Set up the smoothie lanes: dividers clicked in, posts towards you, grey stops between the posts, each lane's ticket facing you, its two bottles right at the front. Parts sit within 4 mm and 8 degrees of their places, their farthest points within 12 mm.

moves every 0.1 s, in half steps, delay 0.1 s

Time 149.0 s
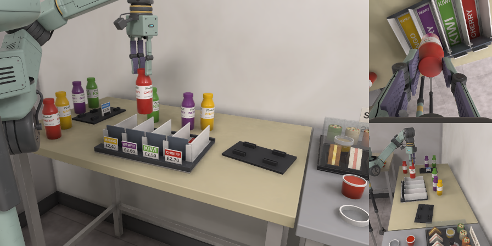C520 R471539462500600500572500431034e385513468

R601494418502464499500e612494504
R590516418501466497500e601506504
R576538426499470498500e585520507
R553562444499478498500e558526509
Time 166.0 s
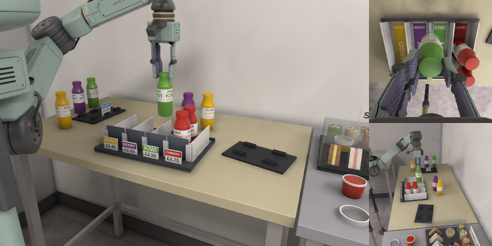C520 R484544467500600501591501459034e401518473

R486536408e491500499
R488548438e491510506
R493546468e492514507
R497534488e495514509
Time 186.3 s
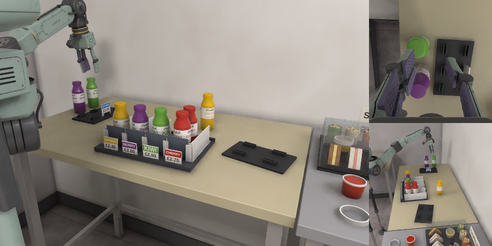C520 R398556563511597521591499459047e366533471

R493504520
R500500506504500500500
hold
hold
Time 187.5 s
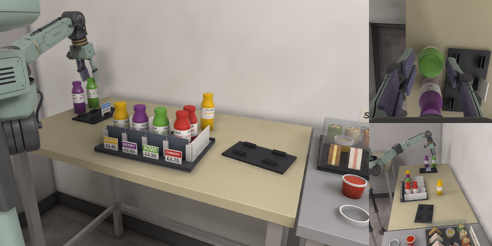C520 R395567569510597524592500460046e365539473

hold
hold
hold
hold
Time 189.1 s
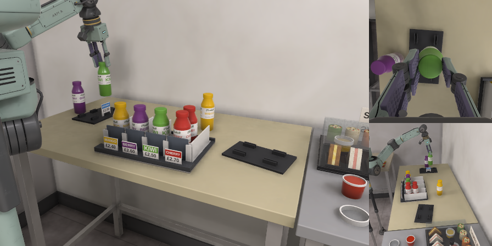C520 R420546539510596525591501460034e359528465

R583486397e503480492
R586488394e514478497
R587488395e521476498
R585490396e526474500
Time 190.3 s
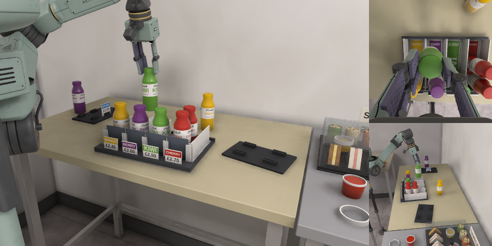C520 R474542473510596524591500460034e381515468

R562542425e574520524
R548554442
R525552470
R510542487
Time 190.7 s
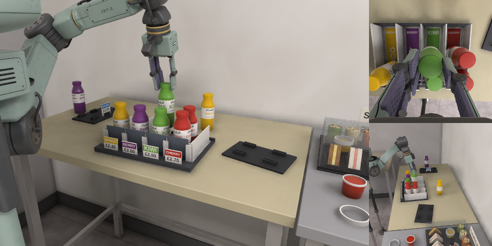C520 R486551458510597524591501459034e397517472

R501522497
hold
hold
hold
hold
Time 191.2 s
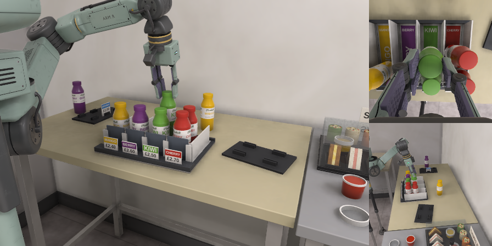C520 R487555458510597524591500459034e398519473

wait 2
R501518502
R503536503500502500500
R503542503
R500536500
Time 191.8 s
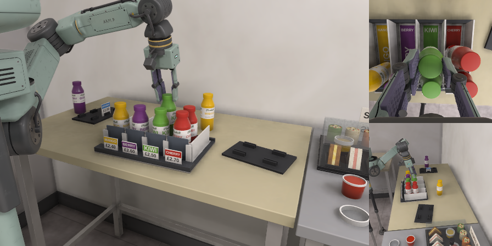C520 R487560458511597524591500459034e398522475

R499524498
R500516500
hold
hold
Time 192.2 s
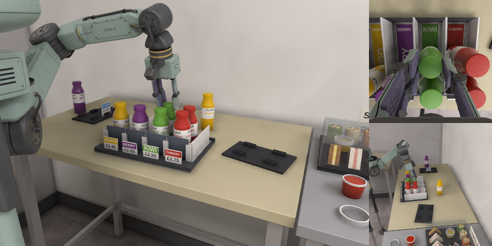C520 R487565458511597524591500459034e398524476

hold
R500502500500500500513
hold
hold
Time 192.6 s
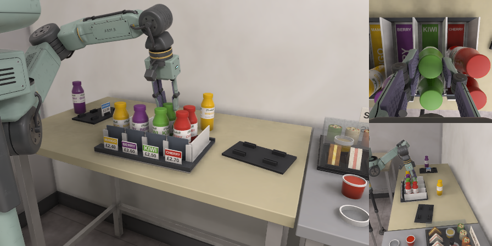C520 R487566458511597524591500459041e398524476

hold
hold
hold
R500486500
R500462500e500478489
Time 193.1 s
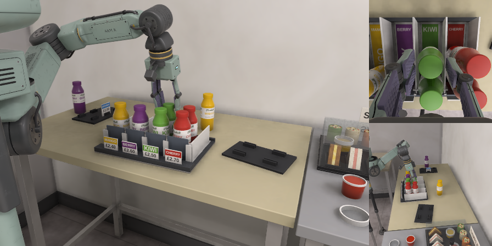C520 R487566458511597524591500459047e398524476

R509446511496500502500
R527444534494500502500
R551456561489500505500
R571476583488500507500
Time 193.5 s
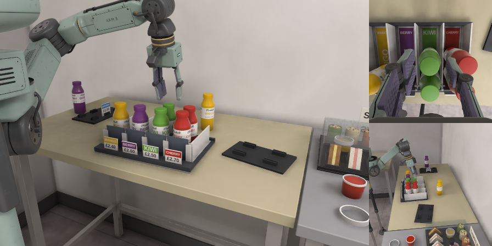C520 R489556461510597522591500459047e400520474

R580492597486500508500e584510500
R585504602485500506500e594516496
R580510597485500506500e599520490
R576516592487498505500e607522482
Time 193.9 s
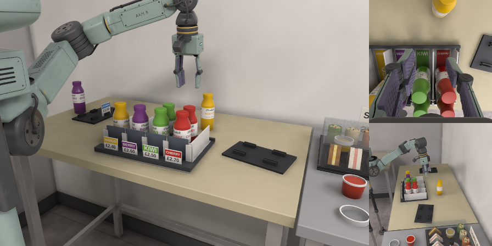C520 R505553480505599510591500459047e418522474

R567516579491500504500e602520476
R551518561493500503500e585518474
R536518540496500502500
R516510519
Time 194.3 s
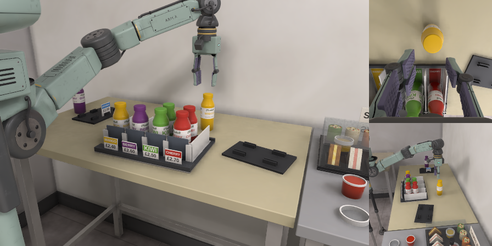C520 R520556498500600499591500459047e442527468

R505504507
R501500502
hold
hold
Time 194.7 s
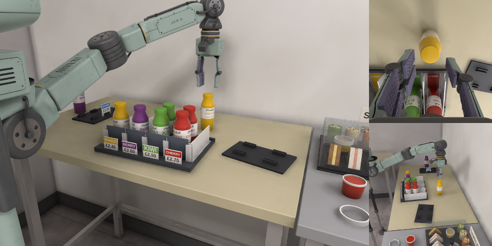C520 R521557499500600500591500459047e442528468

hold
R499522503
R499544503
R499554503498500501500
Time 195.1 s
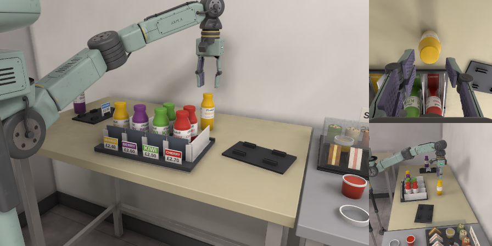C520 R521558499500600501591500459047e442528469

R500544500498500501482
R500528500
hold
hold
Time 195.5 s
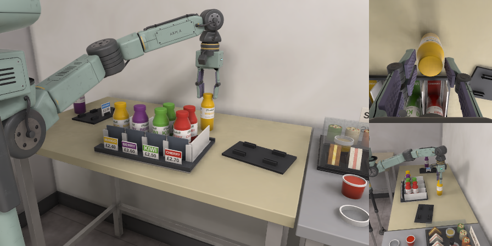C520 R521568500500600500591500459040e440533472

hold
hold
R500500500500500500493
R500500500500500500504
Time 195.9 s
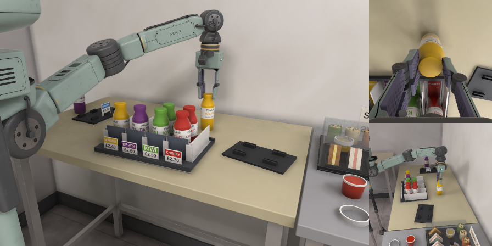C520 R521568500500600500591500459034e440533472

R497496499
R487480499
R471460499e477474501
R438444495e439466510
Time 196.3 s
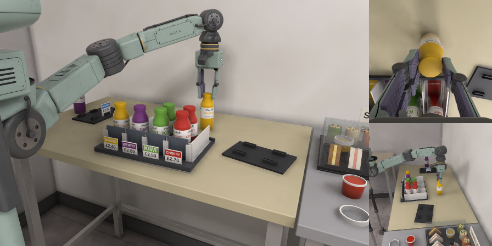C520 R519565499500600500591500459034e437531472

R406442491e406468519
R386442484e387472520
R382446475e386474512
R380448465e385476504
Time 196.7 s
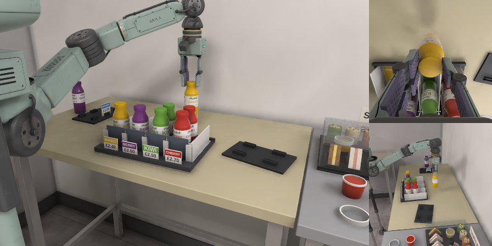C520 R503555498501600500591500459034e421526475

R381452458e388480496
R383456446e390484489
R384464437e390490484
R392484432e396500482
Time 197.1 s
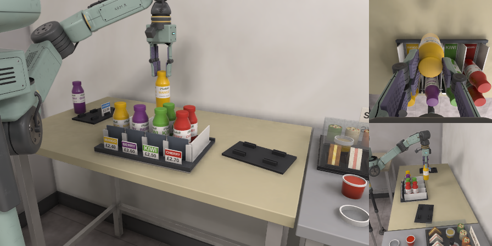C520 R478545489501600501591500459034e397522475

R402506430e400512482
R427536443e422524489
R454554461
R479554480498500501500
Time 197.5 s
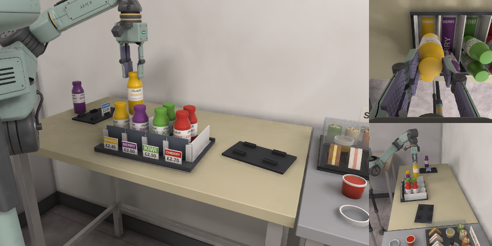C520 R457548474500600501591500459034e374526471

R493540492
R499522498
R500506500
hold
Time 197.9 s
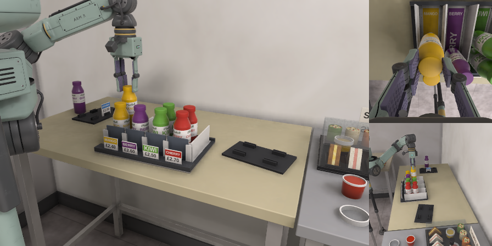C520 R455555472500600500591500459034e372529472

hold
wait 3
R502520499
R503538501e490500496
R501544502e484486487
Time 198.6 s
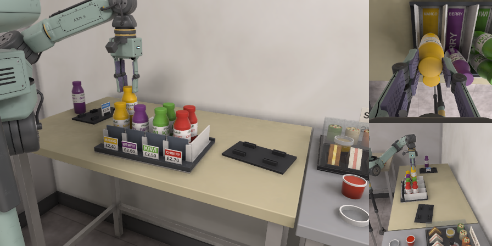C520 R455557472500600500591500459034e372530472

R500536500498500501500e487490490
R499524498
R500516500500500500500
hold
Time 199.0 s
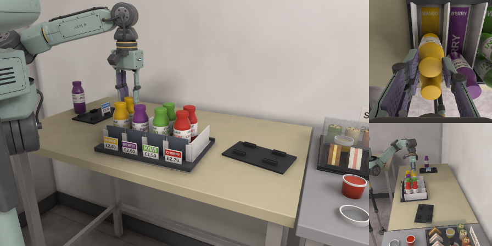C520 R456565473500600499591500459034e369529471

hold
R500502500
hold
R500500500
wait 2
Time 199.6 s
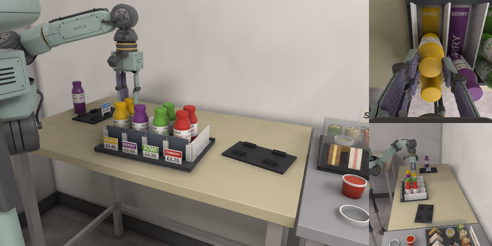C520 R455565473500600500591500459034e369529471

hold
R500500500500500500513
hold
hold
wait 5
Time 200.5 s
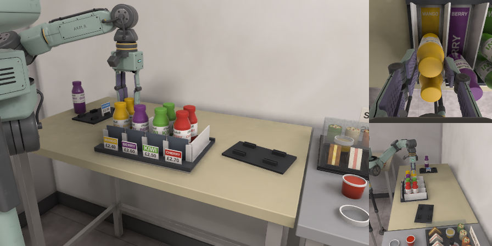C520 R455565473500600500591500459047e369529471

R500498500
R500484500
R498466501
R484454515
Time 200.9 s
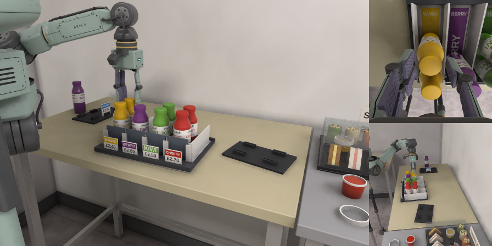C520 R455562473500600500591500459047e369528470

R469452536
R449464560
R431474580e456498477
R419484592e449486465
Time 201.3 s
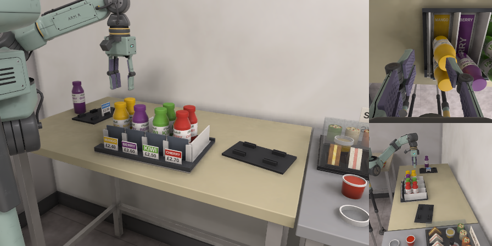C520 R445554484500600499591500459047e364527468

R415490593e456494471
R416496595e467510483
R416502597e472498479
R416504595e478488479
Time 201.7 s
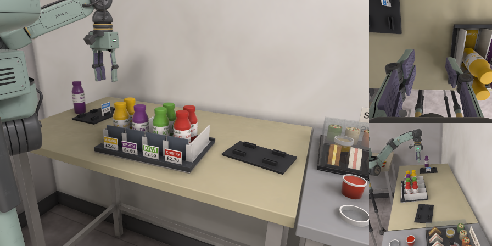C520 R430553501500600499591499459047e357527464

R416502595e487496488
R416504595e494510502
R417508594503500501500e501514508
R416508597e509512511
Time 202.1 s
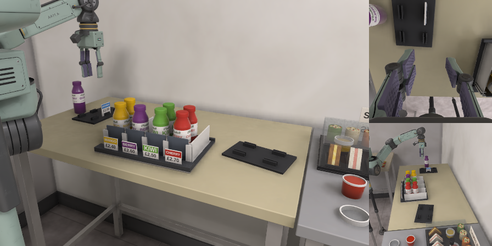C520 R412553521500600499591499459047e354527462

R418508596e520508518
R421508593e528506521
R428510583e533504523
R442512569e532504521
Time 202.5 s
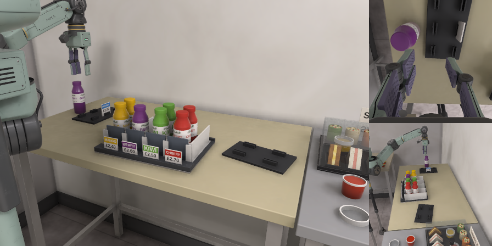C520 R393555542501600499591499459047e360529467

R459514549e526506515
R477512529
R494506511
hold
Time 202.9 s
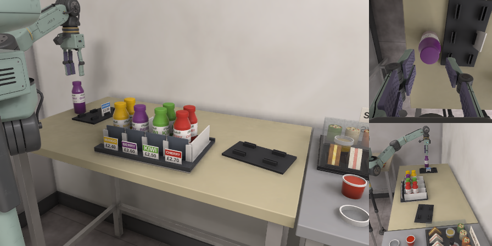C520 R387557549500600499591499459047e364530469

hold
hold
R497522499
R497542497
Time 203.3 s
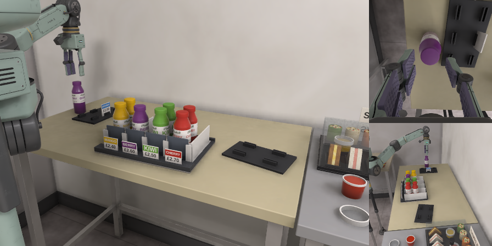C520 R387558549500600500591500459047e363531469

R497552499
R500546500500500500483
R500528500
hold
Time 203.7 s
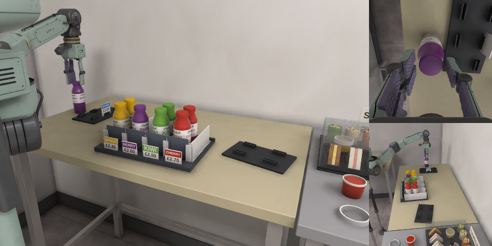C520 R387567549500600500591500459043e359536468

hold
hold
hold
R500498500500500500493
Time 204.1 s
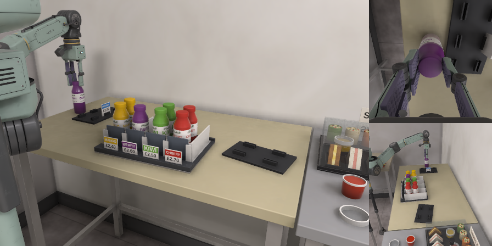C520 R387568549500600500591500459034e359536468

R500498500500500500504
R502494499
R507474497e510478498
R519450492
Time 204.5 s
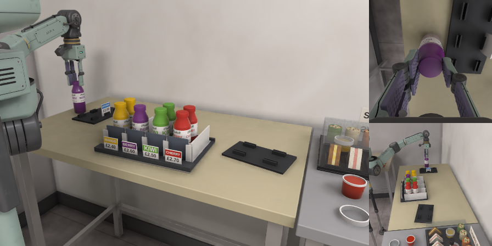C520 R387566549500600500591500459034e359535468

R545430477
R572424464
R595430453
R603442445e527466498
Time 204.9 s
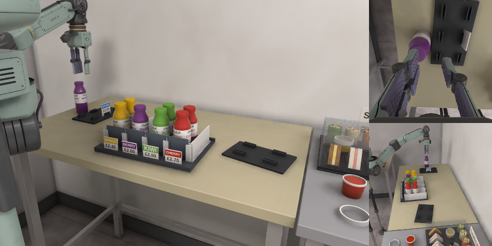C520 R398552543500600501591501459033e363529468

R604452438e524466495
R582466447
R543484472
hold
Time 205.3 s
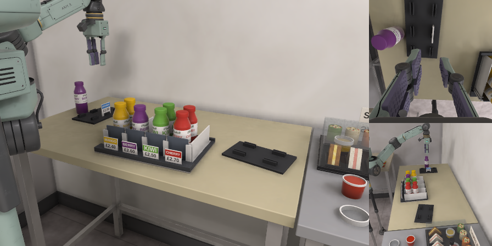C520 R417543532499600501591501459028e368522467

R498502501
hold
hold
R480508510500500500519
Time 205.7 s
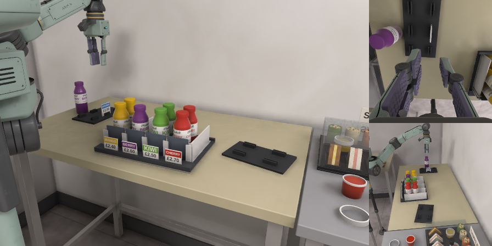C520 R417544532500600500591501459028e368523468

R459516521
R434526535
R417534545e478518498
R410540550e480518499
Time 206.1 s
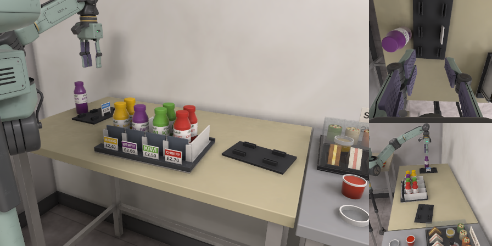C520 R407548537500600500591500459048e366525468

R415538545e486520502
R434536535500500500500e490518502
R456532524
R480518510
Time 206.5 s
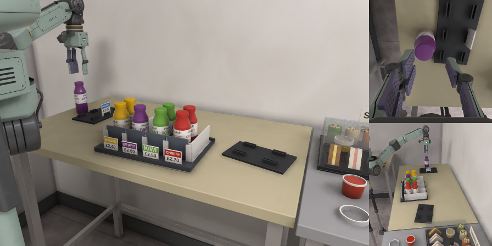C520 R391556546500600499591499459047e363529468

hold
hold
hold
hold
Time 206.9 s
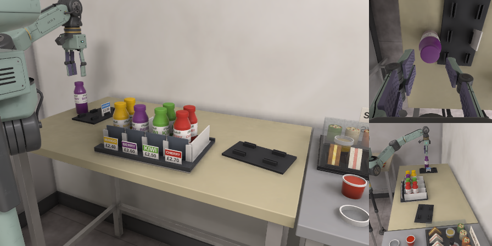C520 R390557547500600500591500459047e362530468

R501522502
R501544502
R499552503
R498544501502500499482
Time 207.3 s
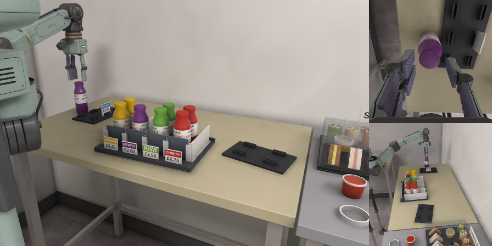C520 R390563547500600500591500459047e360533468

R500526500
hold
hold
hold
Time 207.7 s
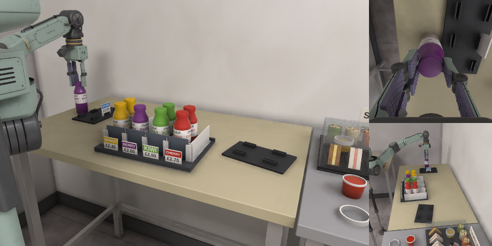C520 R390568547500600501591500459035e357537468

hold
hold
R500498500500500500494
R500494500
R506474498
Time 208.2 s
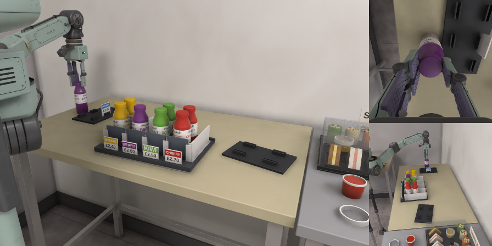C520 R390568547500600501591500459033e357537468

R516450491
R543432478e526458500
R571424467e532454498
R591428454e532460500
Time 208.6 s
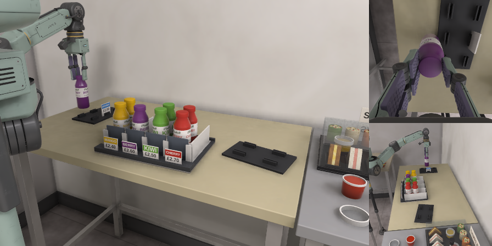C520 R394559545500600501591500459033e361532468

R600440444e529468501
R605448435e528470499
R604454432e528472499
R602460426e527472498
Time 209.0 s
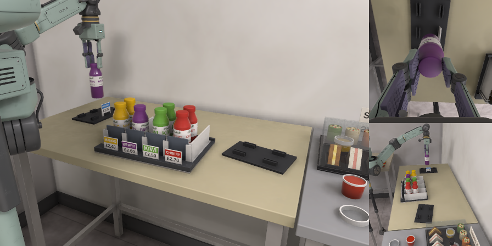C520 R414546534500600501591501459034e367524468

R599464421e529472497
R598466412e528472495
R593466410e530472494
R587468406497500499500e532472493
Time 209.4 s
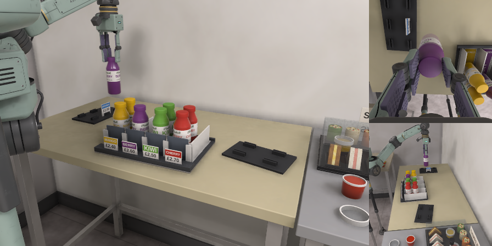C520 R435538517500600501591501459034e373518467

R585470401e534470493
R581470398e533468491
R577468393e536470492
R568470392e540482499
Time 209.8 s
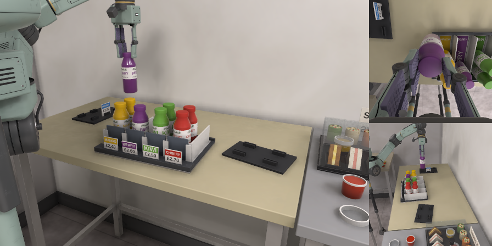C520 R453531497500600501591501459034e380511465

R564476392e541492505
R551494408e533500508
R540520423
R529562443
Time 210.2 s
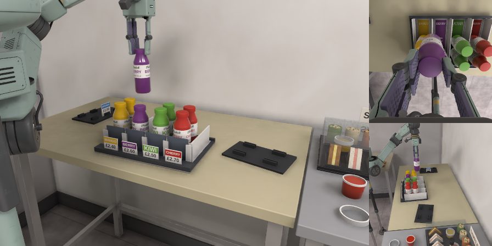C520 R466527475500600501591501459034e387508465

R519596462
R509606479e481540523
R503594490e482536518
R500572496e486528514
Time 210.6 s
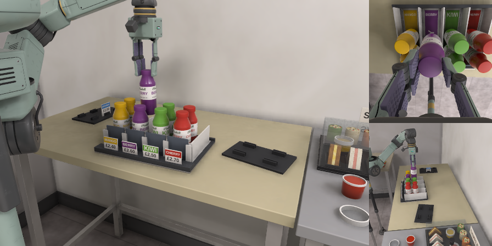C520 R471544466500600500591500459034e386514469

R502546499e493518509
R500522500
hold
hold
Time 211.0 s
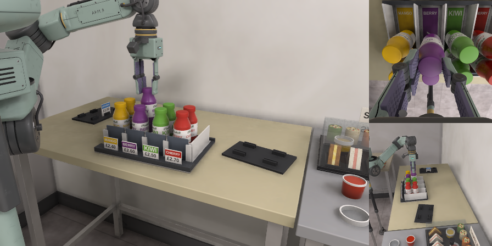C520 R471555465500600500591500459034e384518471

hold
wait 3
R501520502
R501538502
R501544502
